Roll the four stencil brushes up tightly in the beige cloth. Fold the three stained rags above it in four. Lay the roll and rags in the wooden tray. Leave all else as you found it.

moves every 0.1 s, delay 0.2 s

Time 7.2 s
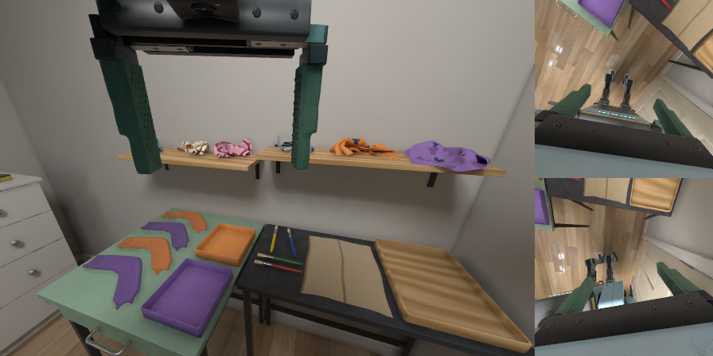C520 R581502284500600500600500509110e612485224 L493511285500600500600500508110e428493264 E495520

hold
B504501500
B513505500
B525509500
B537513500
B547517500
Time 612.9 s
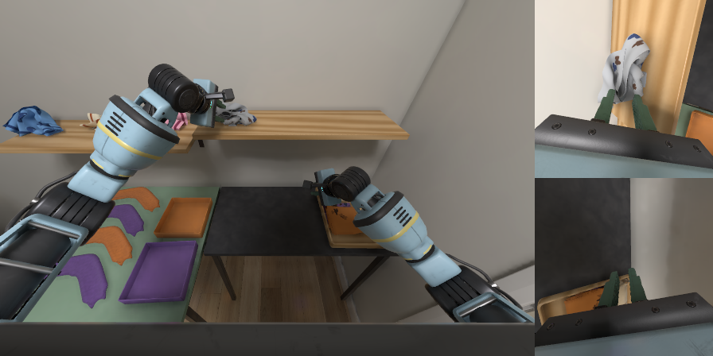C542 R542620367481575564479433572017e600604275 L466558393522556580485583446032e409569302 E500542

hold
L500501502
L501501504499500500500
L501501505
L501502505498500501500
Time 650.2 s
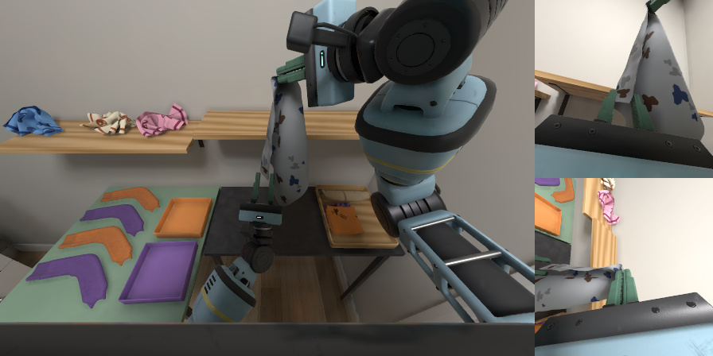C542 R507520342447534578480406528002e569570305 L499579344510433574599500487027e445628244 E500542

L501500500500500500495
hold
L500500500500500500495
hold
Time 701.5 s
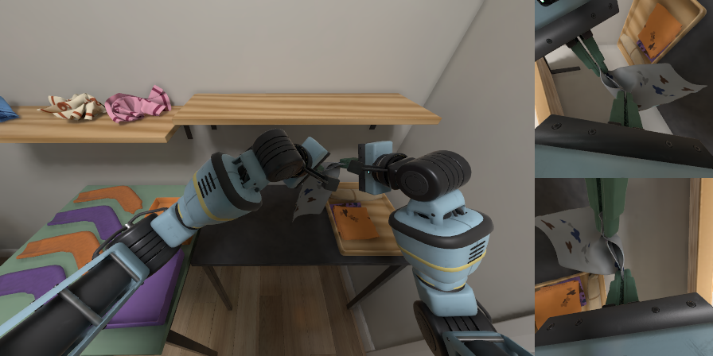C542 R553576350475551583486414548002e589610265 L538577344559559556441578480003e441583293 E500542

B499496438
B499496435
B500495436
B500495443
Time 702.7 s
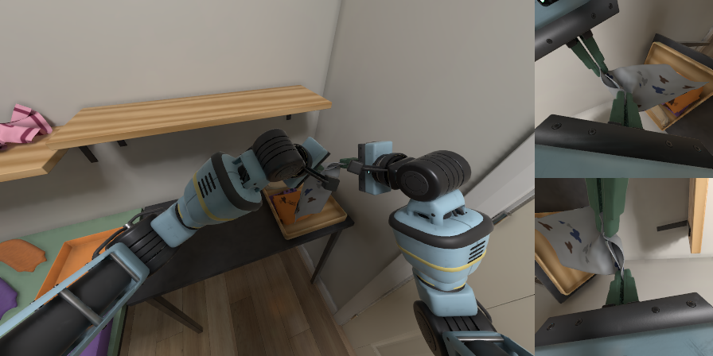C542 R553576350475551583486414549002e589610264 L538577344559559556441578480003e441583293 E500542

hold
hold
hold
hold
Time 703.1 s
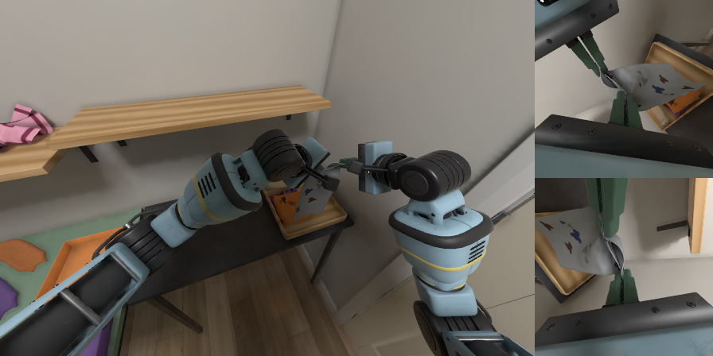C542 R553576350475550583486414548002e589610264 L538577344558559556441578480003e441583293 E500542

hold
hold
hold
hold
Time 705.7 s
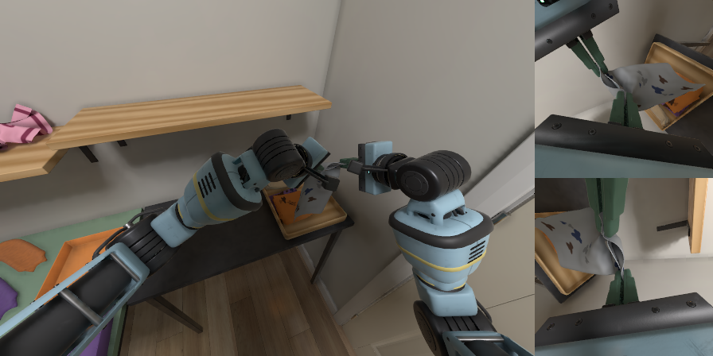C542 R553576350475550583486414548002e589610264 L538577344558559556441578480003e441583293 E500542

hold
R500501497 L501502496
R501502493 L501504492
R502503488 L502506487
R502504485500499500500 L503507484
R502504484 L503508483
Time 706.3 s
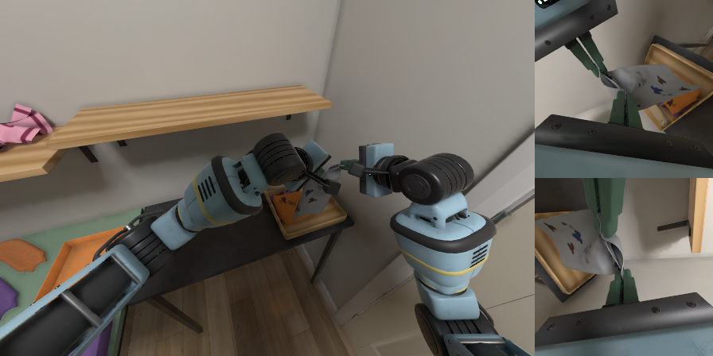C542 R554576347475550583486414548002e589611263 L538578342559559556441578480003e441584293 E500542

R501505484 L503508483
R501505484 L503508483
R502505485500499500500 L503509483
R501507487 L502511485
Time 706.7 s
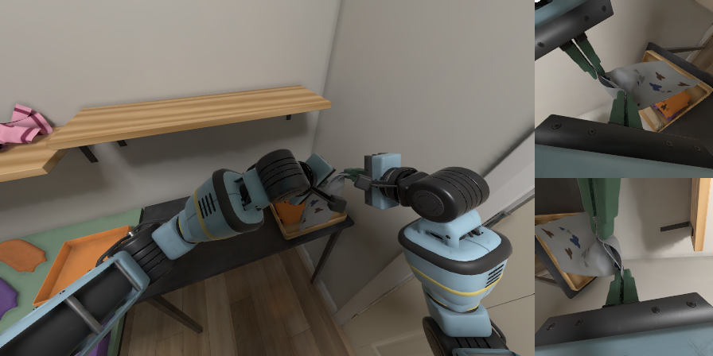C542 R554578340474550583485414548002e591613258 L539581334559559556441578480003e441587291 E500542

R500510490e499508484 L501513489
R500514492e498509482 L500516492
R499516495e499509482 L500517495
R499514497e500507486 L500515497
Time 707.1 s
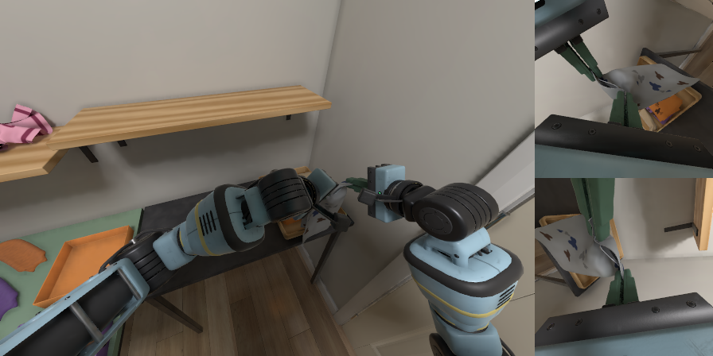C542 R555583335474550582485414548002e592617249 L540587328559559556441578480003e440592288 E500542

R500509498e500505490 L499510498
R500505499 L499506499
hold
hold
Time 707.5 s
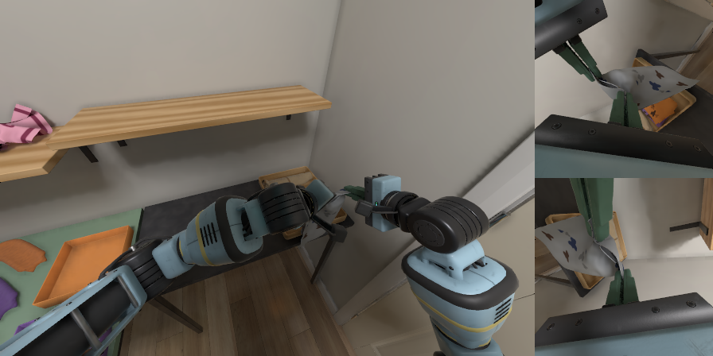C542 R554587334474550582485414548002e592619245 L540592327559559556441578480003e439595286 E500542

hold
hold
hold
hold
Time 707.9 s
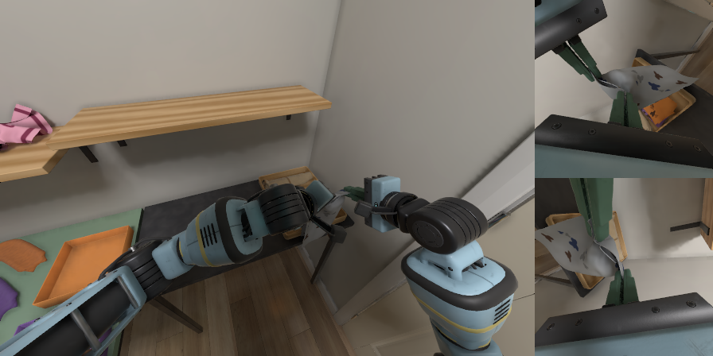C542 R554587334474550582485414548002e592619245 L540592327559559556441578480003e439595286 E500542

hold
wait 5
R499502503 L499502503
R498504506 L497504507
R497506510 L495507511
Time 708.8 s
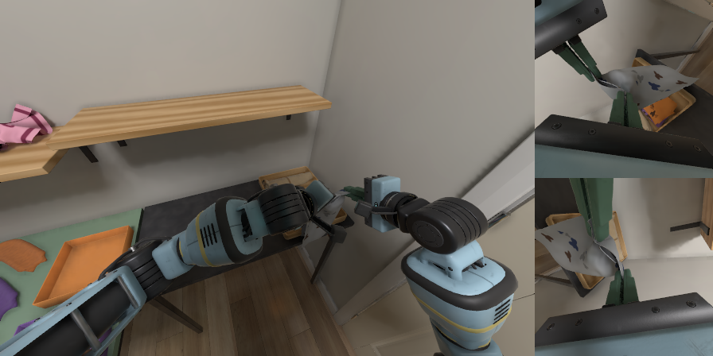C542 R554587334474550582485414548002e592619245 L540592327559559556441578480003e439595286 E500542

R496507513501500500500 L494508513501501501500
R495508514 L493508515
R495507515500500500500 L493507516501501501500
R495506515 L494506516
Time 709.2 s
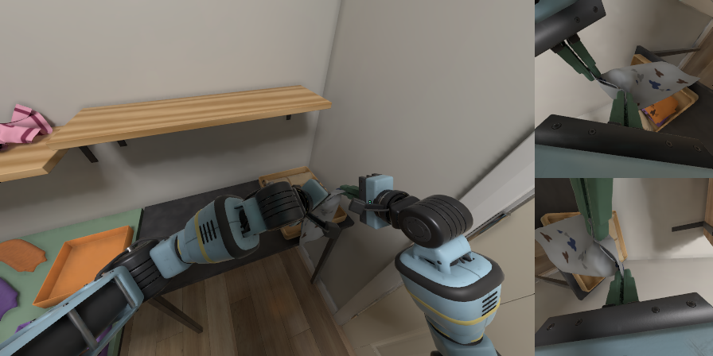C542 R553590339474550583485413548002e591619246 L538595332559559556440578481003e436595286 E500542

R495505516 L494505516501502501500
R494505516499500500500 L494504517
R494504516e491498511 L493504517501501500500
R495505516e491499510 L493505516501501501500
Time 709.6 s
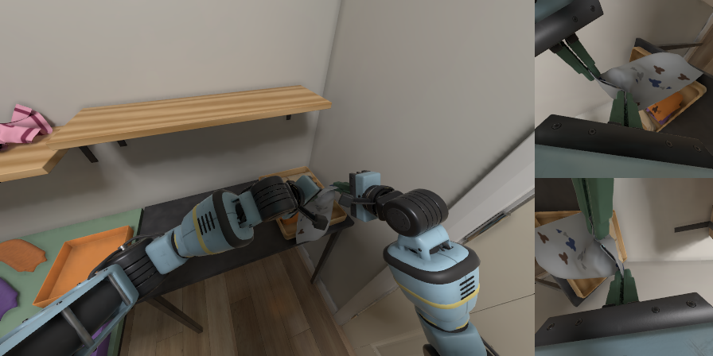C542 R551593345474550582485414548002e589619249 L535598338559559555439577483003e434594287 E500542

R494506515499500499500e492498509 L494506516501502501500
R494507515 L494506516
R495507515 L493506516500501501500
R495508515499501500500 L493508515
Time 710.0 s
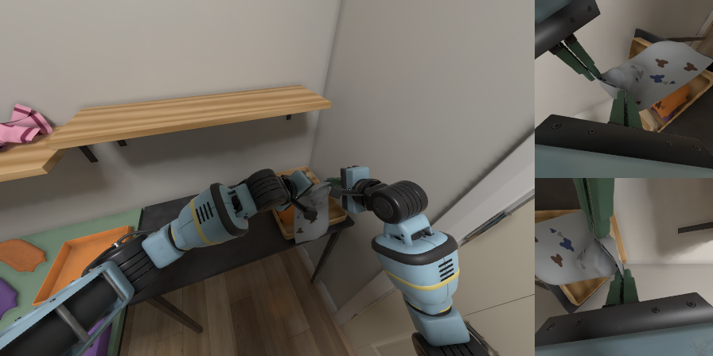C542 R548595352474552581484415549002e586618254 L533600346559559555438577485003e432592288 E500542

R495507515 L494507515500500501500
R494507515499500500500 L494507516501500501500
R494508515 L494507516501501501500
R495508515499500500500 L494507515500501501500
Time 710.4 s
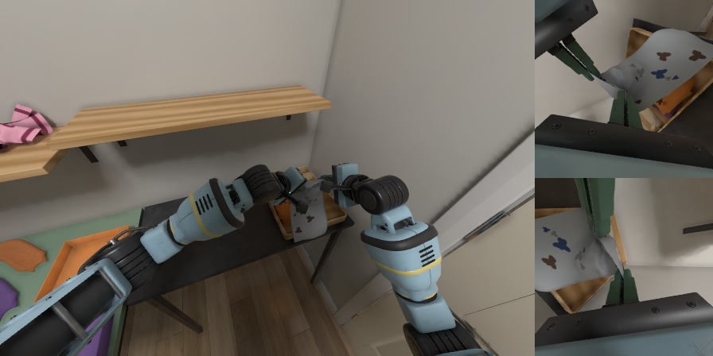C542 R546598359475553581484415550002e583616257 L530603353559560554437576485003e431591289 E500542

R495507515 L493506515500501501500
R494506515499500499500 L493505516
R494506515 L493505516
R494506516 L494505516
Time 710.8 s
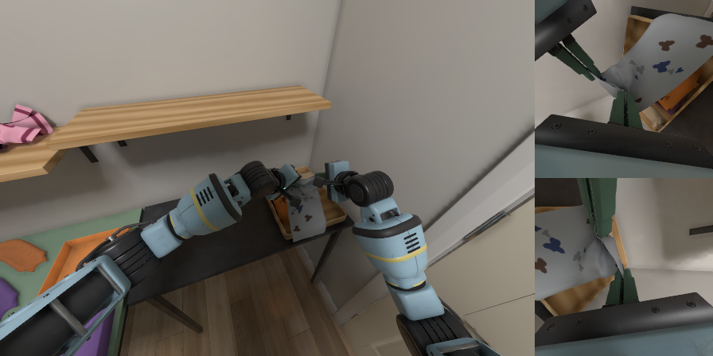C542 R543602366475554580484416552002e580614262 L527606360559560554435575487003e431589290 E500542

R494505516499500500500 L494505516
R494505515e490495510 L493504516
R494504515 L493503515
R495504512 L494503512
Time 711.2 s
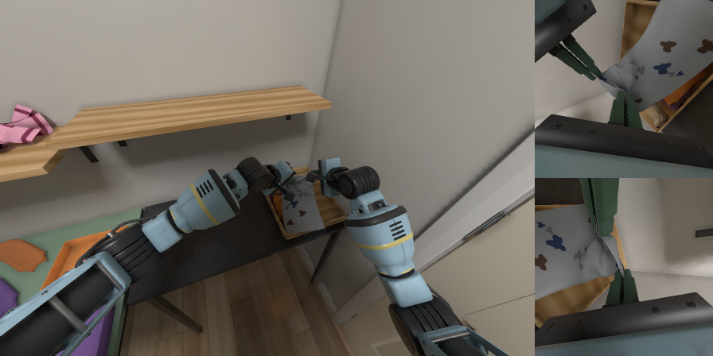C542 R540604373475556579483417553002e577612267 L525608368559560554435575487003e431587291 E500542

R496502509 L496502509
L498502505
R500501501
hold
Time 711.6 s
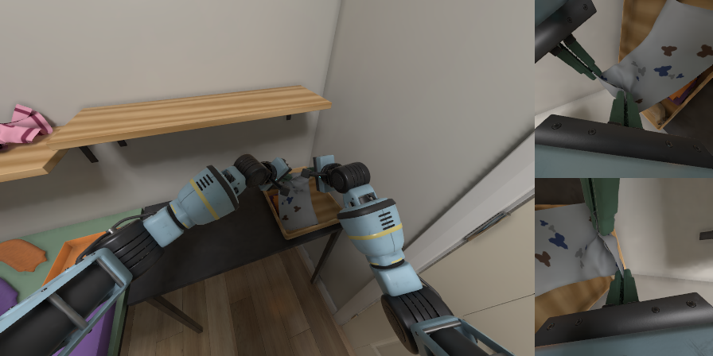C542 R538606378475556579483417553002e575610269 L523609372559560554435575487003e432586292 E500542

hold
L499500500
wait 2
R500499503 L501500503
R501500507 L501500506
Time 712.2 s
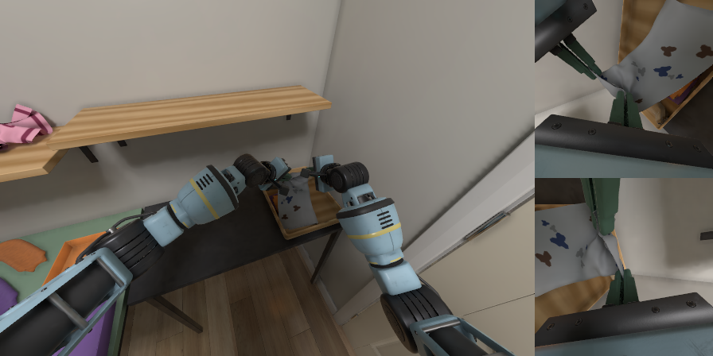C542 R538606378475556579483417553002e575610269 L522610373559560554435575487003e432586292 E500542

R501500511 L502499508
R501501513 L502500509
R501505508499500500500 L502504506499499500500
R501510501498500500500 L501510501498497499500
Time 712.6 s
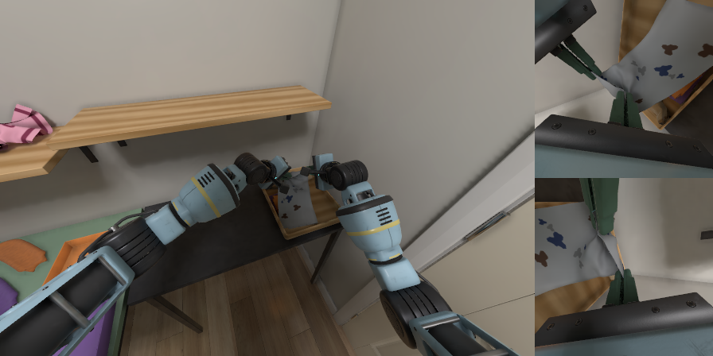C542 R538606381475556579483417553002e574609271 L523610375559560554435575487003e434585293 E500542

R502514496498500499500 L501513498497497499500
R502515494498500499500 L502514496497497499500
R502514493497500499500 L502513494496497498500
R502514491497500499500 L501513492495497498500
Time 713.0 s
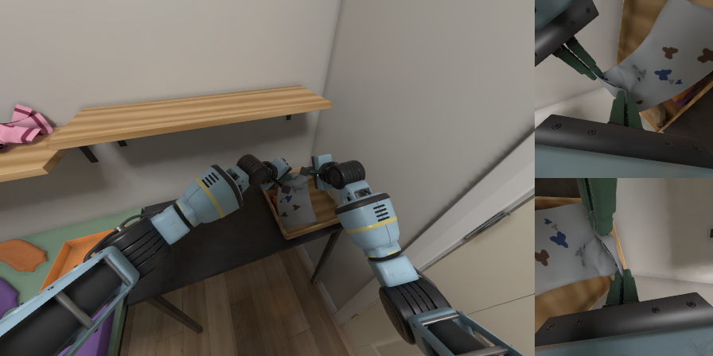C542 R539610382475558578482418555002e574609272 L524613376558561554437575483003e436585292 E500542

R502513489497500499500 L501511491495496498500
R502512488497500499500 L501511490495495498500
R502512488497500499500 L501511489495496499500
R502511488497500499500e499507492 L502509488496497499500
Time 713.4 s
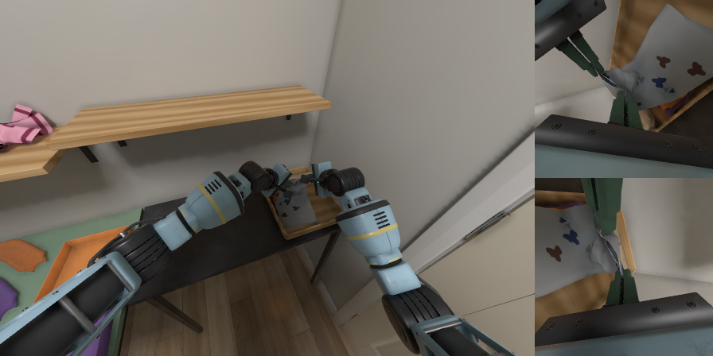C542 R540616379476561576481421558002e576611269 L524619373557563553440576475003e437588291 E500542

R501510487497500499500 L502509487496497499500
R501509487497500499500 L501509487496498499500
R502509487 L502508488497498499500
R502510487498500500500 L502509487497497500500
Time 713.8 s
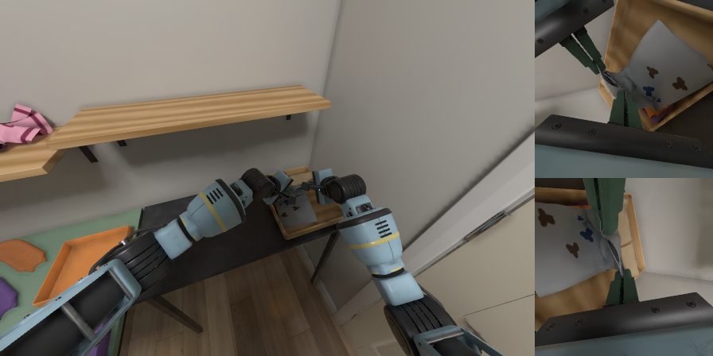C542 R540621373477565573480424561002e576614265 L525623367556565551443575466003e436592288 E500542

R502510487497500499500 L502509487497497500500
R502510487497499499500 L502508487497498500500
R502510486497499499500 L502509487497498500500
R502509486497499499500 L502508488497498500500
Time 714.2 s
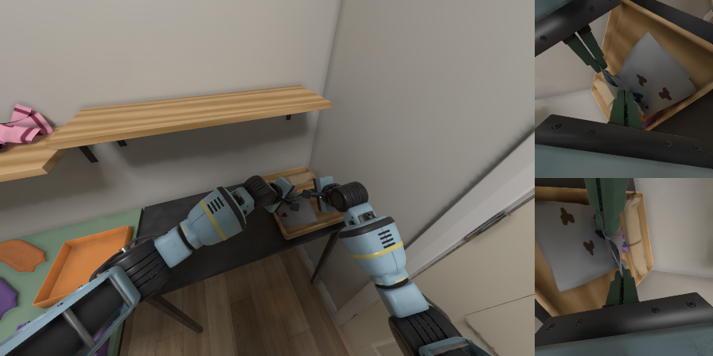C542 R541625367478567571480426564002e577616260 L526626362554567551445574461003e435596286 E500542

R501507489 L501507489497499500500
R501506493498499500500 L500505492498499500500
R500503497
R500501499
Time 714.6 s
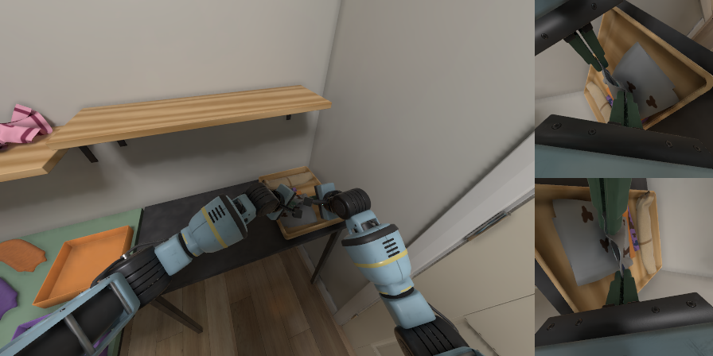C542 R542629362478570568478429566002e579618257 L526630357553569549446572456003e435598284 E500542

hold
hold
R501501499 L500501499
R501502497499500499500 L501503497
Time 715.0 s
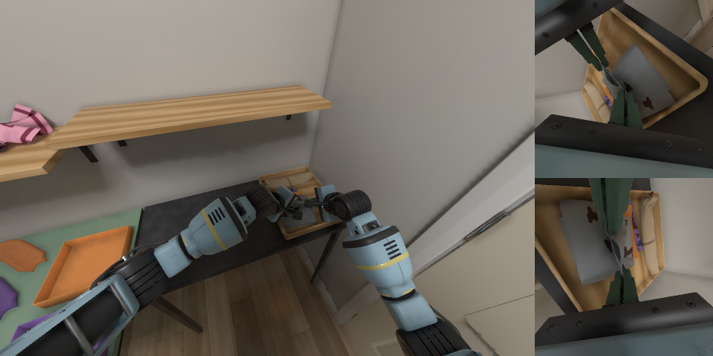C542 R542629361477571567478429567002e580618256 L526630356553570549447572455003e435599283 E500542

R501503496 L500504496499499500500
R501504496499501499500 L500504496
R501504495499501500500 L500504497499499501500
R501504495498501500500 L500504497
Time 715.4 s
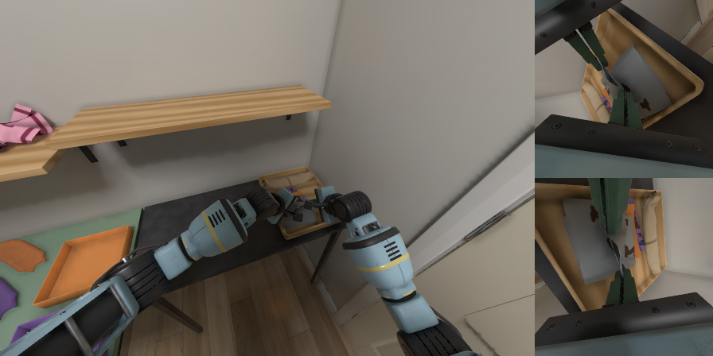C542 R542630359478572566477430568002e580618255 L526631354553570548447572454003e435600283 E500542

R502504496 L500504496499500500500
R501504496 L500504496498499500500
R501504495499500499500 L500504496
R501504495498500499500 L501504496
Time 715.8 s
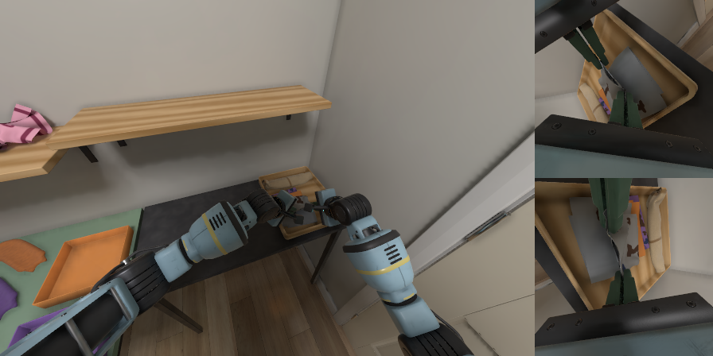C542 R543632357479573565478432569002e580619254 L526633353552571548447571453003e435600282 E500542

R501504495 L500504496499500501500
R501504496499501500500 L500504497
R501504496498501500500 L501504497499499501500
R501504496498501499500 L501504496498499501500
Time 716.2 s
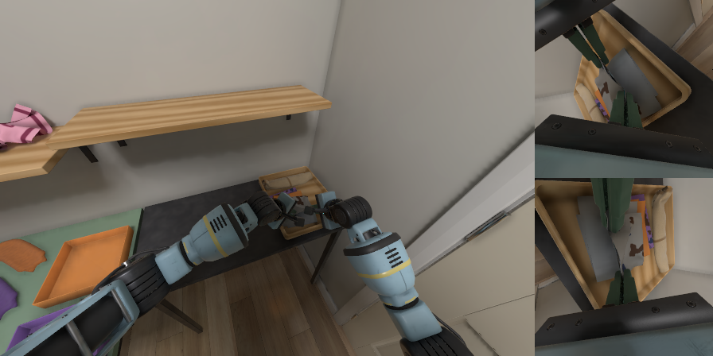C542 R543634355480574564477433571002e581619253 L527635351551572547447569452003e435601281 E500542

R501504495498500499500 L501504496
R501504495498500499500 L501504496
R502503496498501500500 L501504497499500501500
R502504496498501500500 L501504497
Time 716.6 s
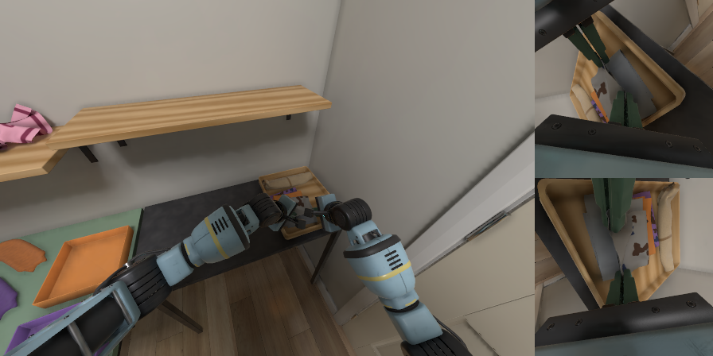C542 R544636353481576562477435573002e581620252 L527637350550573546446568450003e436602281 E500542

R501504497 L501503498499500501500
R500502498499500499500
hold
hold
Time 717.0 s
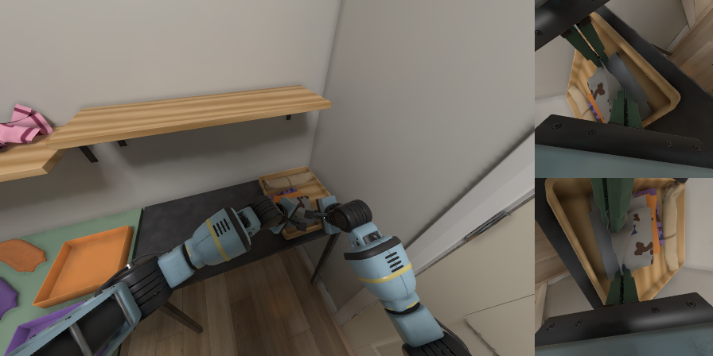C542 R544637352482578560478437574002e581620251 L527638349549574545445567449003e436602280 E500542

hold
hold
L499500500
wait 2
R500500500500500500514 L500500500500500500515
hold
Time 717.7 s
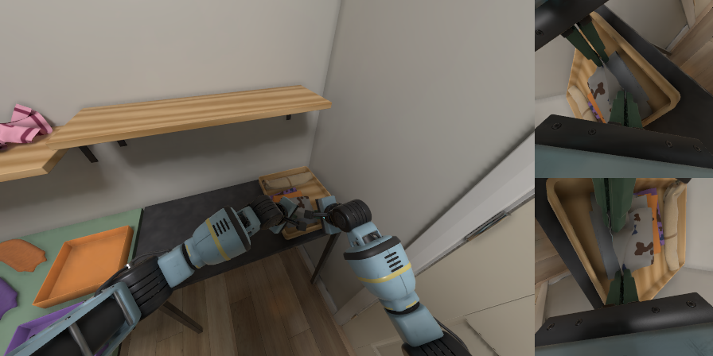C542 R544637352482578560477437575002e581620251 L527638349549575545445567449003e436602280 E500542

hold
hold
hold
hold
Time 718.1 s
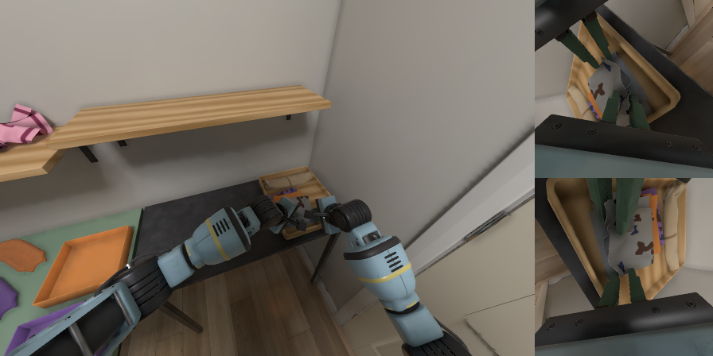C542 R544637352482578560477437575016e581620251 L527638349549575545445567449018e436602280 E500542

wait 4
R501497498 L498497498
R501494496e499502497 L496494497
R502490493e500502496 L494491495
R502488491 L492489493
R503487490 L492488492
R503488490 L492489492
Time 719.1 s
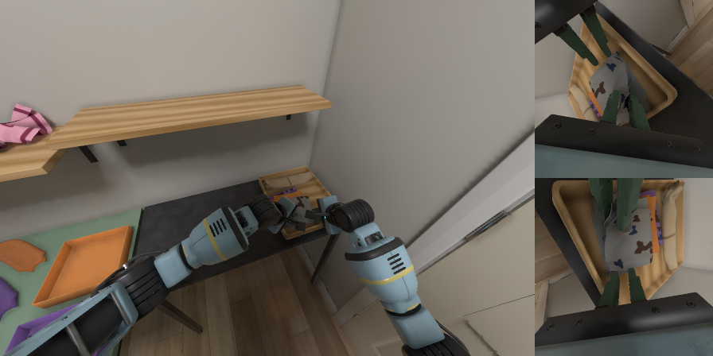C542 R545635350482578560478437575016e581620250 L526636347549574545445567449018e434602280 E500542

R503487491 L493488493
R502486491 L495487493
R502486492 L496486493
R501486493 L497486493
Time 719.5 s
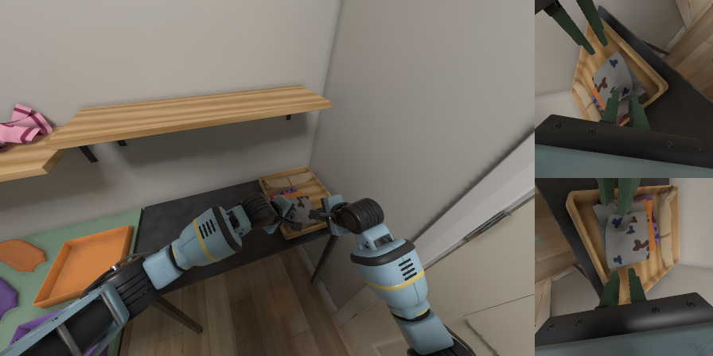C542 R546629346482578560478437575016e583620249 L522630344549574545445567449018e429602280 E500542

R501485493 L498485494
R501484493 L499485494
R500485493 L499485494
R500486494e498499502 L498486494
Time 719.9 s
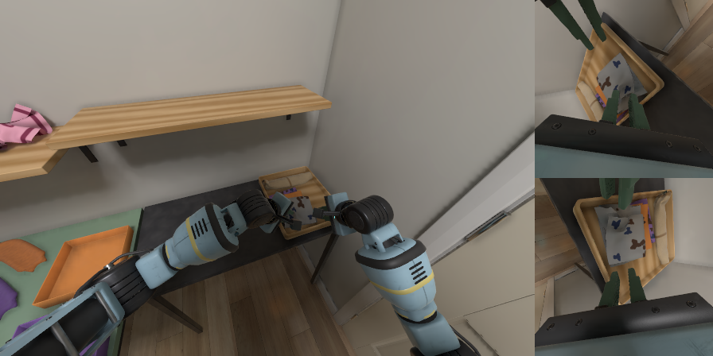C542 R547623342482578560478437575016e585620249 L521624341549574545445567449018e427601280 E500542

R501488495 L498489495e499500499
R500492496 L499492496
R500496498
L500498500
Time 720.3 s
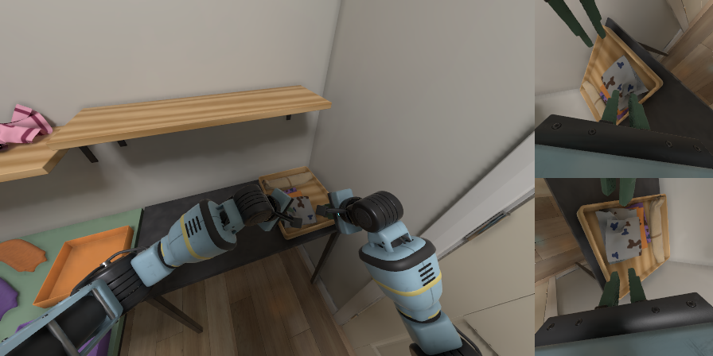C542 R547617340482578560478437575016e584620250 L520618339549574545445567449018e426600281 E500542

hold
hold
R500496499501500501540 L497495498500500500540
R499490498502499501540 L493489496501499500540
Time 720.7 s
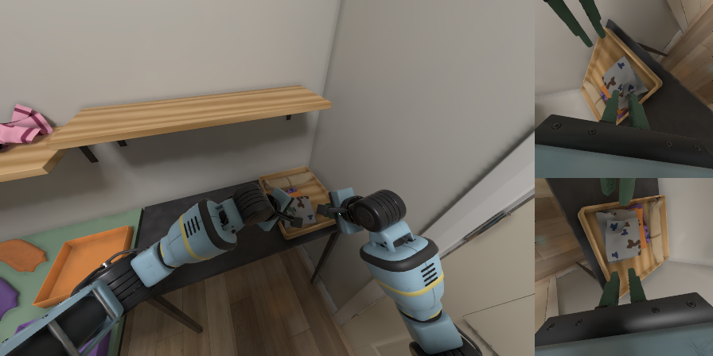C542 R547616339482578560478437575016e584619251 L520617338549574545445567449018e426600281 E500542

R499484496504499501540 L488483494501499499540
R498480495505499501540 L485480492500498499540
R498478495504499502535 L483477491500498500531
R498478495504499502500 L484476491500498500500
